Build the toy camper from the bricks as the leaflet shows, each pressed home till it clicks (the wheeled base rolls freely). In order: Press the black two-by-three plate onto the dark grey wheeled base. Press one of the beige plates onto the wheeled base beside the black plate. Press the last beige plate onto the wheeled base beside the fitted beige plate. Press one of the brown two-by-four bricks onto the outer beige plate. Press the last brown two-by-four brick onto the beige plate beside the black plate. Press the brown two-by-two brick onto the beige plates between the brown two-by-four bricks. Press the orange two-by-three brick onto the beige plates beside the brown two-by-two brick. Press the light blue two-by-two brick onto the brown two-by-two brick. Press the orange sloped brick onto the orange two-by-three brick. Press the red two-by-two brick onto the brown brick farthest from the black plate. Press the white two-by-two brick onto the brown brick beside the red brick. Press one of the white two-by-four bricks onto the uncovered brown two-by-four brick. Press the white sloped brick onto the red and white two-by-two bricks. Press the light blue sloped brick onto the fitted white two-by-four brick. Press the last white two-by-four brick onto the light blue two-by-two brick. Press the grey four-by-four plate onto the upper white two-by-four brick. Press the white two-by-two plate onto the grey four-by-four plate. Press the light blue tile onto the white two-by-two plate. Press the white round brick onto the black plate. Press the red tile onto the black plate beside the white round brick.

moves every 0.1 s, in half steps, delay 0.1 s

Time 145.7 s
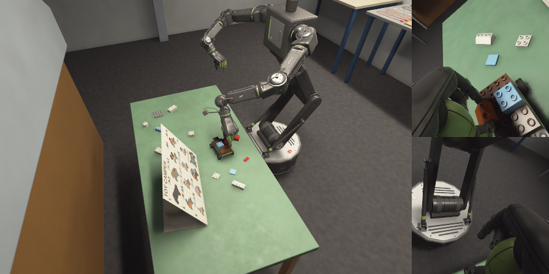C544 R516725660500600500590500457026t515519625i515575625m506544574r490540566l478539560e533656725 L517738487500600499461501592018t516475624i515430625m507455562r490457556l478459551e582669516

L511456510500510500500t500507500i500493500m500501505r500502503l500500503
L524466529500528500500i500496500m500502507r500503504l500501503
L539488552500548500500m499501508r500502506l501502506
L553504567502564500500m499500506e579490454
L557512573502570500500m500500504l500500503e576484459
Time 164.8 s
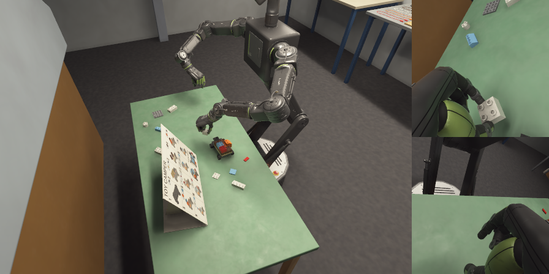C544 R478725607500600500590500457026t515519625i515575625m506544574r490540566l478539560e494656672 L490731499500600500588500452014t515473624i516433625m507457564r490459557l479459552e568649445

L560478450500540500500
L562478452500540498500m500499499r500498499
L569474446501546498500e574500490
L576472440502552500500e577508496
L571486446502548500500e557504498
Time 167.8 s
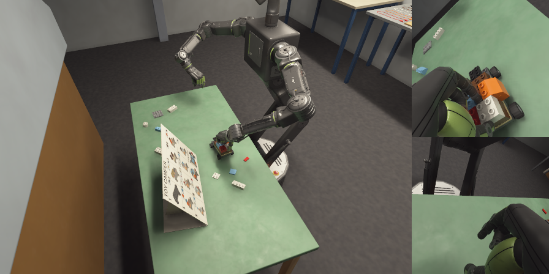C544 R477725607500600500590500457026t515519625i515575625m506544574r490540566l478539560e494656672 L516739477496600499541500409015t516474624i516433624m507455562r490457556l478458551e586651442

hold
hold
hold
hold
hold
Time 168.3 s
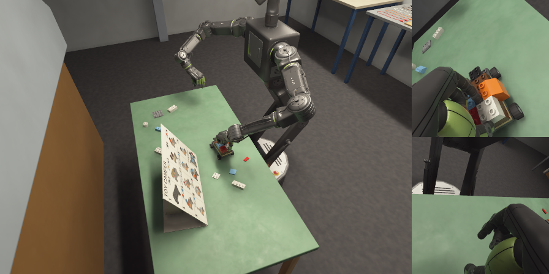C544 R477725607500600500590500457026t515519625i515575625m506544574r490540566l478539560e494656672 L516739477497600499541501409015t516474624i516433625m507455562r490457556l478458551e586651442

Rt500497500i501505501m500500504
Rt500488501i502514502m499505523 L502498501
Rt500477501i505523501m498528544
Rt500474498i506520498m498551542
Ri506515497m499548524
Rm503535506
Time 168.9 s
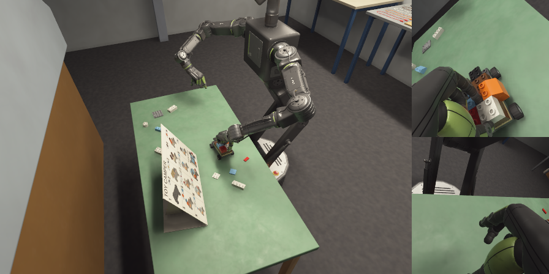C544 R477725607500600500590500457093t515490624i522602626m504595625r490540566l478539560e494656672 L516739477497600499541500409015t516474624i516433625m507455562r490457556l478458551e586651442

Ri502506498
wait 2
Rm500501500
hold
R498500499500504500500t500512501i500493500m500492500 Lt501484496i501515496
R484506494500520500500t500514501i500489500m500488500 Lt500496499i500504499
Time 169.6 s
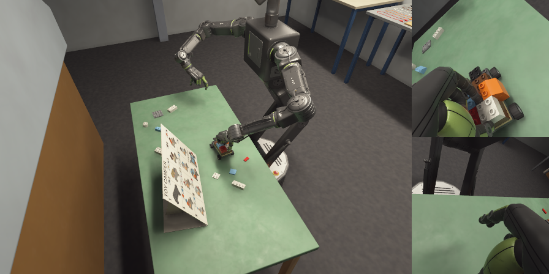C544 R477725607500600500590500457096t515489623i523603625m506606625r490540566l478539560e494656672 L516739477497600499541500409015t516474624i516433625m507455562r490457556l478458551e586651442

R469512489500538500500t500506501i500490500m500488500 Lt500501500i500499500
R451516485498554500500t500504500i501497500m500495500 L500496502t500503500i501497500
R441520479498564500500i500501500m500501500 L500486502t501504500i501496500
R439522478500570500500t500509500i500498500m500499500r500500499l501500499 L500462500
R437522478500572502500t501500500i500501500m500499500r500500501l501500500e499506496 L500442500500500498500t500504500i500498500m500500501r500500501l500500501
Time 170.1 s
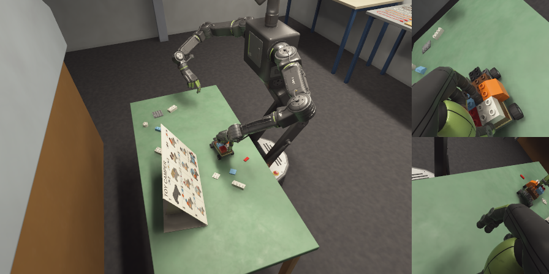C544 R464731602501600500557500418074t515504625i523592626m506594625r490540566l479539559e495660671 L516735477497600499541500409022t516478624i516428625m507455562r490457556l478458551e588649442

R437522478499572502500t500507500i500496500m500494500r500500499l500501499e497504495 L500438502501500496500i499499500m500501505r500503503l500500503
R435522477499570502500t500497500i500499500m500498500r500500501l500500501 L500450500501500496500i499498500m500502507r500502506l500501503
R437524476499570502500 L500472500m500502508r500500505l501502505
R437522476499572502500i500501500 Lm499500506r500500503l501502504
R437522478499572502500 L502498501m499499504r500500502l500500503
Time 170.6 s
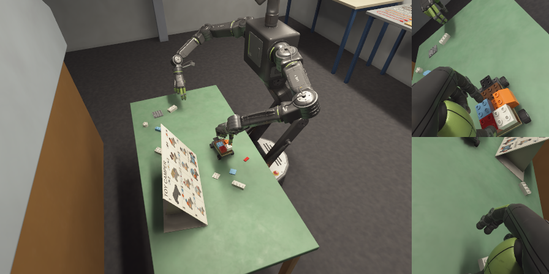C544 R446738595501600500493500400073t515503625i524590626m506591625r490540566l479539560e494662669 L516725477500600500541500409024t516481624i515426625m506457572r490459562l479461557e590646442

R437522476499572502500e481494474 Lr500500502l500500502
R439520478500568502500 Lr500500502l500500502
R443516479500562502500 Lm500500501r500500502
R457512484499550502500
R470508489499534504500 Lr500501501
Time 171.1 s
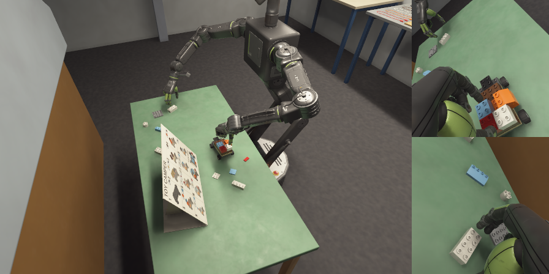C544 R431743590501600500441501419073t515503625i524591626m506591625r490540566l479539560e488660660 L516725477500600500541500409025t516481624i515426625m506456574r490459565l478461559e590646442

R486504495500516502500
R498500499500504502500
hold
hold
R502498501
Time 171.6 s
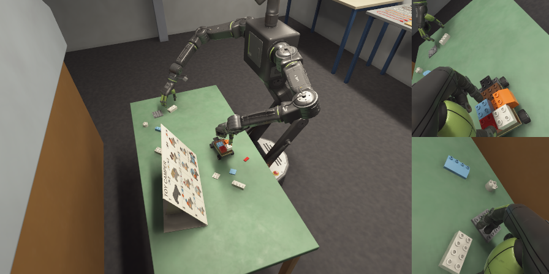C544 R428744589500600500433500426073t515503625i524591626m506591625r490540566l479539560e488661659 L516725477500600500541500409025t516481624i515426625m506456574r490460566l478461559e590646442

hold
R507510496
R516530488500500498500
R518542487
R510540491
R505528497e496510484
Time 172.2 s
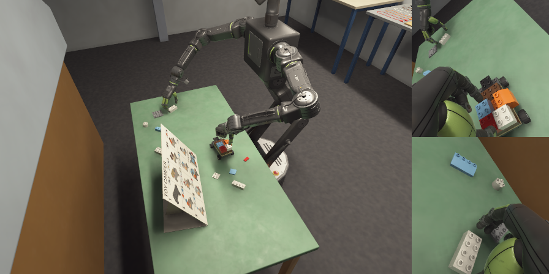C544 R431752586501600500433501426073t515503625i524591626m506591625r490540566l479539560e488665656 L516725477500600500541500409025t516481624i515426625m506456574r490460566l478461559e590646442

Re496502491
hold
hold
Rm500499500
Rt500503500i500496500m500495500
hold
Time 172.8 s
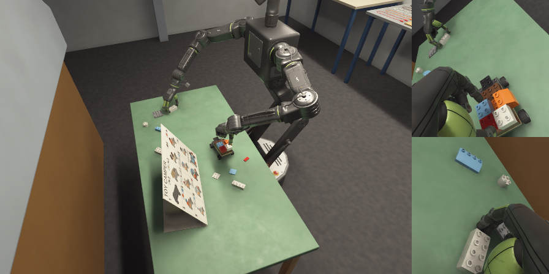C544 R431754586501600500433500426071t515503625i523590626m506589625r490540566l479539560e487665655 L516725477500600500541500409025t516481624i515426625m506456574r490460566l478461559e590647442

Rt500503500m500495500
Rt500503500i500496500m500495500
Rt500503500m500495500
Rt500503500i500496500m500495500
Rt500498500i500496500m501500500
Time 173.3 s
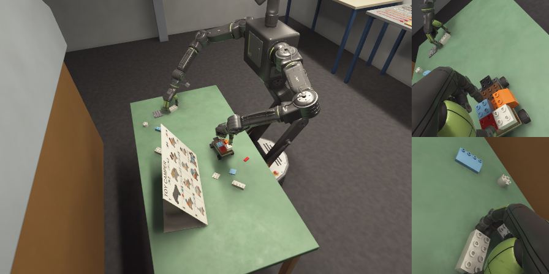C544 R431754586501600500433500426062t515506625i523584626m506583626r490540566l479539560e487665655 L516725477500600500541500409025t516481624i515426625m506456574r490460566l478461559e590647442

Ri500496500m500501500
Rt500501500i500501500m500499500
Rt501517499i500495499m500492498r500501498l500501498
Rt502530497i499489499m500486497r500500497l501500497
Rt502535494i499482497m499483495r500500497l501500497
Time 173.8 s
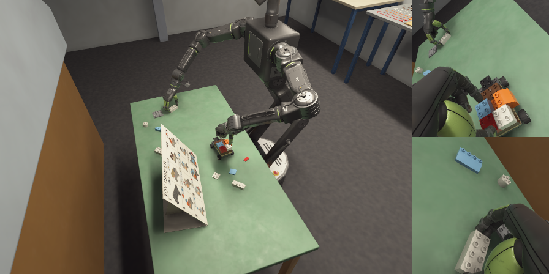C544 R431754586501600500433500426058t516508625i524582625m507581625r490540564l479539558e487665655 L516725477500600500541500409025t516481624i515426625m506456574r490460566l478461559e590647442

R505482503r500500497l501500497 L500474502
R507456504500502500500t502535493i499481497m499481495r500500497 L500438502
R527432508500508500500r500500497l500500498 L502418501
R556420517500516500500r500500497l500500498 L502420501
R574418523500522500500 L502444501
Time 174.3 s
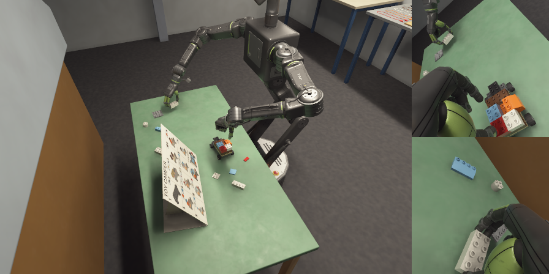C544 R439739589500600500427500432057t515508625i524581625m506581625r490540560l479539554e490660664 L516709477500600499541500409025t516481624i515426625m506456574r490460566l478461559e594643442

R578418524500524500500r500501497l500501498 L502476501
R569432520500520500500 L500496502
R553452514500514500500
R531472509500508498500r500501499l500501499 L500498500502500500500
R514488505
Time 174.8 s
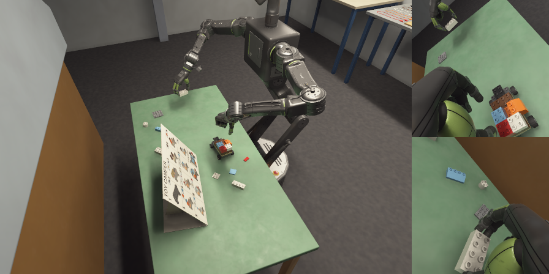C544 R452725593499600500418499443057t515508625i524581625m506581625r490541557l479541552e498655677 L516708477500600500541500409025t516481624i515426625m506456574r490460566l478461559e594643442

hold
Rt501535493r499501499l500501499
hold
hold
hold
B500504501
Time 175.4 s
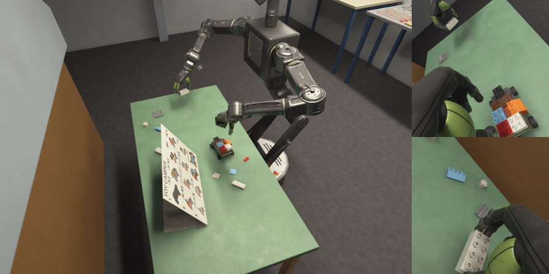C544 R453725593500600500418500443057t515508624i524581625m506581625r490542556l478542551e498655677 L516708477500600500541500409025t516481624i515426625m506456574r490460566l478461559e594643442

B500511502
B499519504
B498526506
B498532507
B498539508
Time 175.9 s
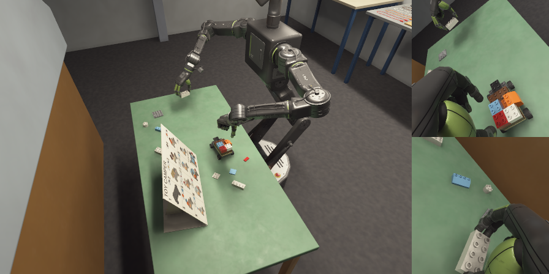C544 R455725583500600500419500441057t514508624i524581625m506581625r490542556l478542551e500655665 L520707468500600500542500409025t516481624i515426625m506456574r490460566l478461559e601643432

B498544509
B498549511
B497553512
B497557512
B497560513
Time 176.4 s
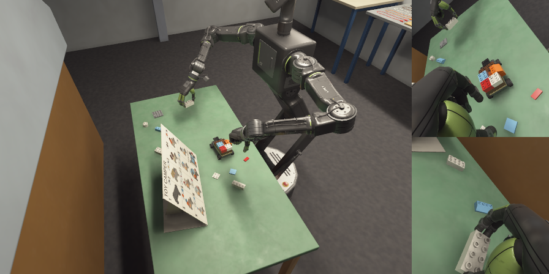C544 R466725549500600500422500438057t514508624i524581625m506581625r490542556l478542551e506655636 L535707437500600500546500411025t516481624i515426625m506456574r490460566l478461559e616643407

B497562513
L502500500 B496564514
Rt503535493i498482497m500482496r500501500 B496564514
B497563513
B497561513
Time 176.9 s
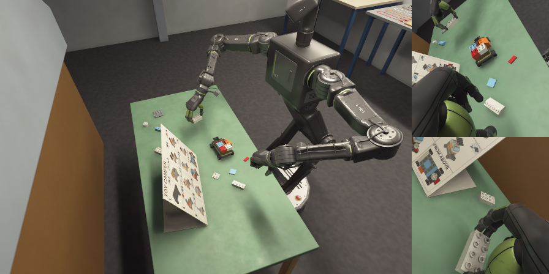C544 R480725511500600500425500434057t515508624i524581625m507581625r490543556l478542551e515655599 L555708402500600500550500414025t516481624i515426625m506456574r490460566l478461559e637643376

B497558513
B497555512
B497552511
B497547510
B498542509
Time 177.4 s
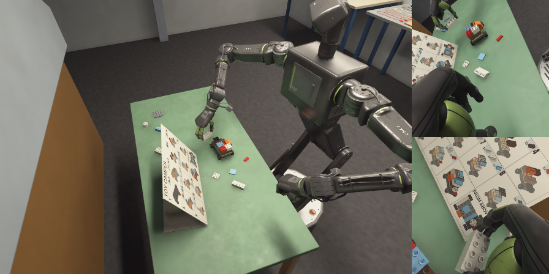C544 R493725478500600500428500431057t515508624i523581625m507581625r490543556l478542551e525655569 L574708373500600501554501416025t516481624i515426625m506456574r490460566l478461559e656643351

B498536508
B499529506
B499522505
B499516503
B500508502
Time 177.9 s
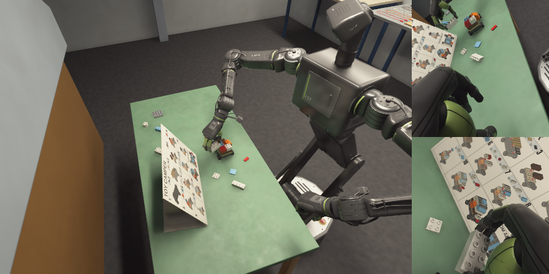C544 R500725462500600500430500429057t515508624i523581625m507581625r490543556l478542551e530655554 L583708359500600501556501417025t516481624i515426625m506456574r490460566l478461559e666643339

hold
hold
hold
hold
hold
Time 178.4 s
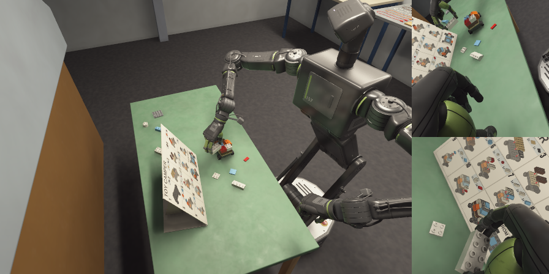C544 R500725462500600500430500429057t515508624i523581625m507581625r490543556l478542551e530655553 L583708360500600500556500417025t516481624i515426625m506456574r490460566l478461559e667643338

hold
hold
hold
hold
R507502529500510500500
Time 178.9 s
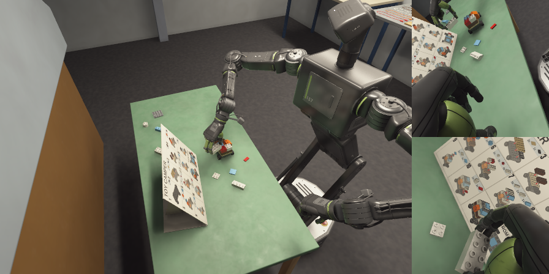C544 R501725462500600500430500429057t515508624i523581625m507581625r490543556l478542551e530655553 L583708359500600500556500417025t516481624i515426625m506456574r490460566l478461559e667643338

R515504560500520500500
R522508589498528500500
R528512606500534500500
R527516609500536500500
R523520595500532500500
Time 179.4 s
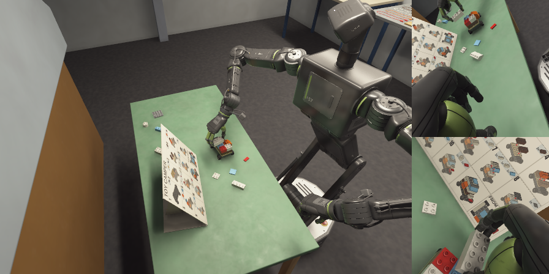C544 R506728485500600500413500450057t515508624i523581625m507581625r490543556l478542551e542653569 L583708359500600500556500417025t516481624i515426625m506456574r490460566l478461559e667643338

R515532560500520500500
R506538523500508500500
R501524506
R502508501
hold
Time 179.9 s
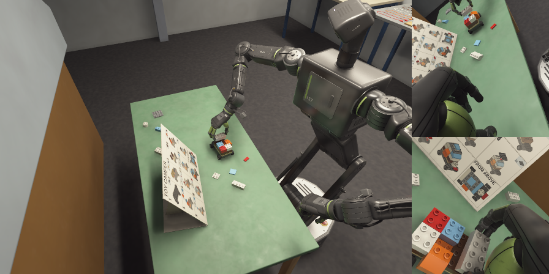C544 R508735493500600499409500459057t515508624i523581625m507581625r490543556l478542551e546653572 L583708359500600500556500417025t516481624i515426625m506456574r490460566l478461559e667643338

hold
R502506491501502498500
R502516483
R503514485501500498500
R502508493t504535493
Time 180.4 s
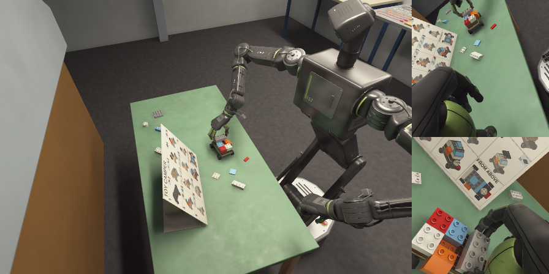C544 R508737491501600500409501459057t515508624i523581625m507581625r490543556l478542551e544655569 L583708359500600500556500417025t516481624i515426625m506456574r490460566l478461559e667643338

R501504498
R504504501
R502502501
hold
hold
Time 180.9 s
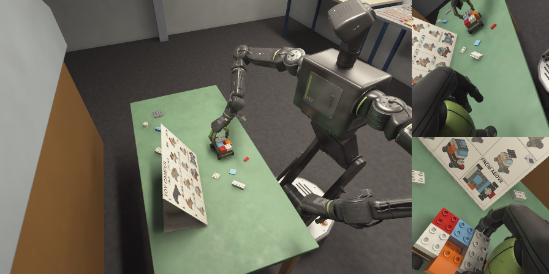C544 R508738491502600501409502459057t516508624i523581625m507581625r490543556l478542551e543656569 L583708359500600500556500417025t516481624i515426625m506456574r490460566l478461559e667643338

hold
R502510501
R502522501
R503528503
R501534506t502537493e494508491
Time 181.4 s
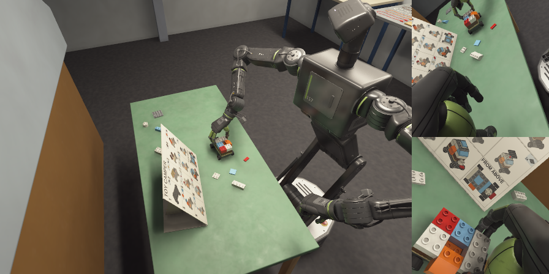C544 R508739490501600500409501459057t516507624i523580625m507580625r490543556l478542551e543657568 L584708359500600500556500417025t516481624i515426625m506456574r490460566l478461559e667643338

R501530506
R501524506
R503504505
R503488505
R503488503
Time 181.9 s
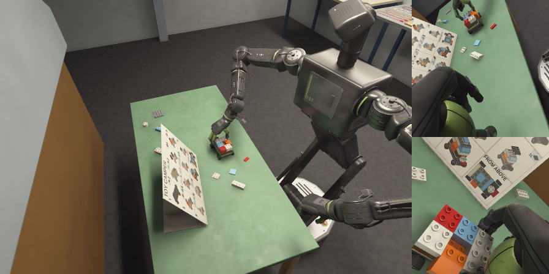C544 R508741491502600501409502459058t516507624i523580625m507580625r490543556l478542551e543657568 L583708359500600500556500417025t516481624i515426625m506456574r490460566l478461559e667643338

hold
R502494500
hold
hold
hold
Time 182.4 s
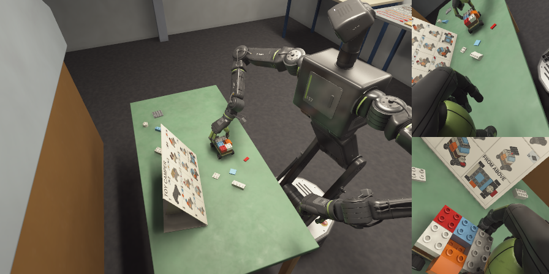C544 R508740491502600501409502459058t516507624i523580625m507580625r490543556l478542551e543656568 L583708359500600500556500417025t516481624i515426625m506456574r490460566l478461559e667643338

R500496500
R500494500
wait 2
R500498502
hold
Rt501519498i500491499m499491498
R502496501t501500500i500499500m500499500
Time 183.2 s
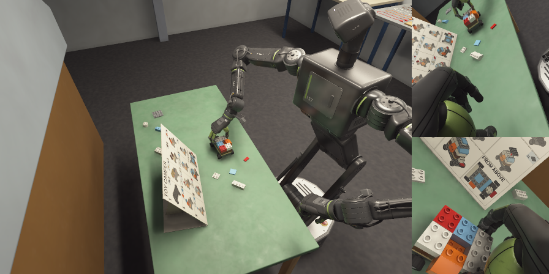C544 R508740491502600501409502459058t516507624i523580625m507580625r490543556l478542551e543656568 L583708359500600500556500417025t516481624i515426625m506456574r490460566l478461559e667643338

R502494501t500498500i500502500m500502500
Rt500497500i500504500m500504500
R500494500t499493500i500511500m500511500r500499502l500499501
Rt499495500i500509500r500500504l501497503
R502482500t499499500r500499504l500499504
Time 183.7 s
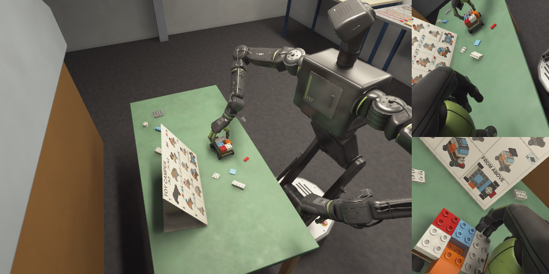C544 R508739490502600501409502459076t515499624i523590625m507590625r490542558l478540552e543656568 L583708359500600500556500417025t516481624i515426625m506456574r490460566l478461559e667643338

R504458499500498500500t500503500r500497504l500499503
R505444488500486502500r500498504l500501504
R511446470500470500500r500499505
R517464453500454500500r500501503l501500502
R519486436500438500500r500500502l500500501
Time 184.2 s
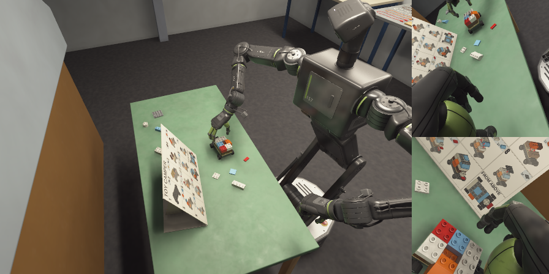C544 R510728484501600501419501441075t515502624i523591625m507591625r490540565l478540558e543652569 L583708359500600500556500417025t516481624i515426625m506456574r490460566l478461559e667643338

R521500425500428500500l500499501
R522504421500424500500e458500455
R524504422500424500500e451492442
R524502422498426500500l501500501
R525502424498426500500
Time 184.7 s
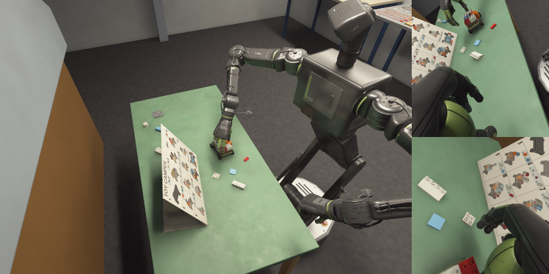C544 R515729465501600502469502405075t515502624i523591625m507591625r490540566l478540559e531652556 L583708359500600500556500417025t516481624i515426625m506456574r490460566l478461559e667643338

R523504424500424500500
R523504424500424500500
R524504422498424500500l500499500
R524504422498424500500
R525504424500424500500
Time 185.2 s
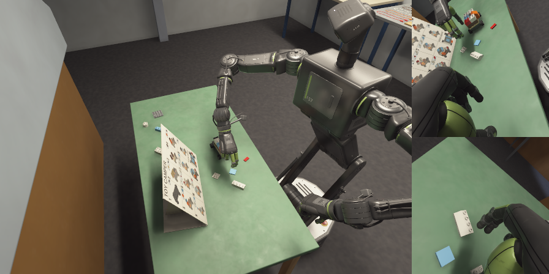C544 R522730441500600501545501411075t515502624i523591625m507591625r490540566l479539559e522656531 L583708359500600500556500417025t516481624i515426625m506456574r490460566l478461559e667643338

R523506426500428500500
R522512431498432500500
R518526446498446500500
R512542464500464500500
R506552484500480500500e515526445
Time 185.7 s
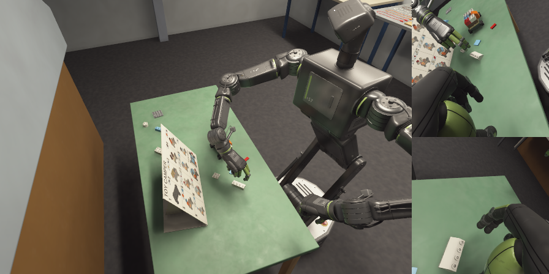C544 R527737424501600500585500448075t515502624i523591625m507591625r490540566l479539559e523665503 L583708359500600500556500417025t516481624i515426625m506456574r490460566l478461559e667643338

R503552495
R499540502
R499518502
R500502502
hold
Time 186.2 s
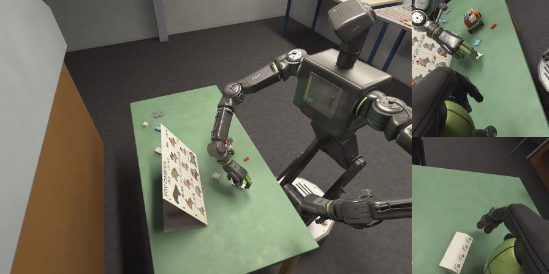C544 R527746424501600500587499450075t515502624i523591625m507591625r490540566l479539559e525669498 L583708359500600500556500417025t516481624i515426625m506456574r490460566l478461559e667643338

hold
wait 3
R501498504
hold
hold
R500498502500498500500
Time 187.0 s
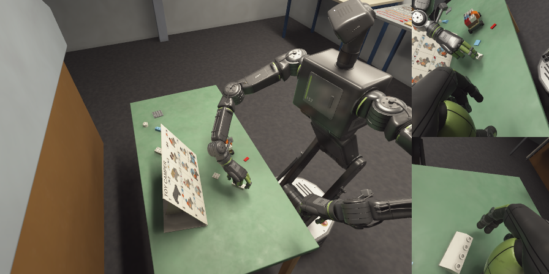C544 R527746424500600500587500450075t515502624i523591625m507591625r490540566l479539559e525669499 L583708359500600500556500417025t516481624i515426625m506456574r490460566l478461559e667643338

R501502504
R507516513
R512534522
R511540520
R505534513
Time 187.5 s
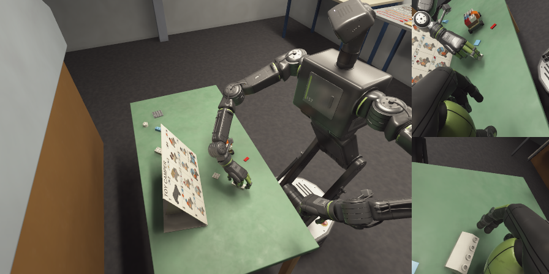C544 R529751426501600500587500451075t515502624i523591625m507591625r490540566l479539559e526673500 L583708359500600500556500417025t516481624i515426625m506456574r490460566l478461559e667643338

R503520505
hold
R500498502499500502500
hold
R500498502500500500500
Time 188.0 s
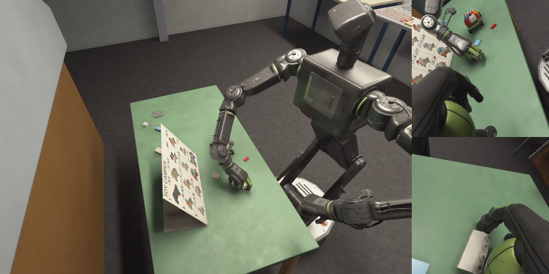C544 R529755427500600500587500451075t515502624i523591625m507591625r490540566l479539559e527674500 L583708359500600500556500417025t516481624i515426625m506456574r490460566l478461559e667643338

hold
hold
hold
hold
Rt500506500i500494500m500495500
hold
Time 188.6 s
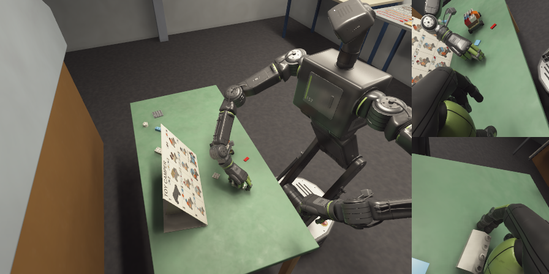C544 R529755427500600500587500451072t515503624i523590625m507590625r490540566l479539559e527674500 L583708359500600500556500417025t516481624i515426625m506456574r490460566l478461559e667643338

Rt500506500i500494500m500495500
Rt499506500i500494500m500495500
Ri500494500m500495500
Rt500500501i501500500m500495500
Rt501508500i500497500m500498500
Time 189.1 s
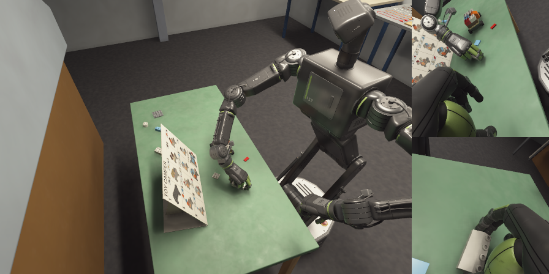C544 R529755427500600500587500451061t515507625i524583625m507583625r490540566l479539559e527674500 L583708359500600500556500417025t516481624i515426625m506456574r490460566l478461559e667643338

Rt502523498i499491500m499493499r500501498l500501498
Rt503535493i498484498m499487497r500500497l501500497
Rt503536492i499482497m499484496r500500497l501501497
R501482504t502536492i499480497m500482496r500500497l501501498
R501456504500502500500r500500497l501500498e485472514
R497440513500514500500r500500497l500500498e478460536
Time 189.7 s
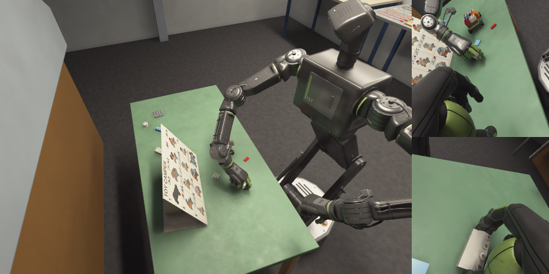C544 R529752427500600500587500451058t515511625i524583625m506583625r490540562l479540556e525672502 L583708359500600500556500417025t516481624i515426625m506456574r490460566l478461559e667643338

R495438528500532500500r500500497l500500498
R490448544498552500500
R487464555498566500500r500501497l500501498
R484474562500574498500e500464603
R484476562500576498500e504454594
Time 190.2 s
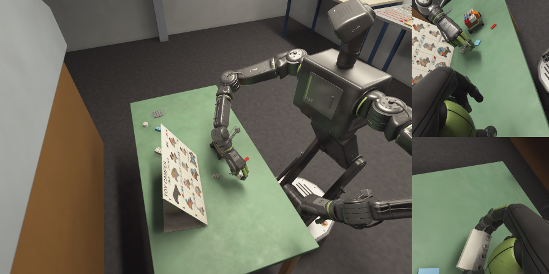C544 R526739437499600500558501419057t515511625i524583625m507583625r490541558l479541552e522661526 L583708359500600500556500417025t516481624i515426625m506456574r490460566l478461559e667643338

R486478559500574498500r500501499l500501499e510456584
R489478556498572499500e522480581
R489478554498572499500e535508584
R485478555500572498500t503536492r499501499e541522576
R483478558500574500500
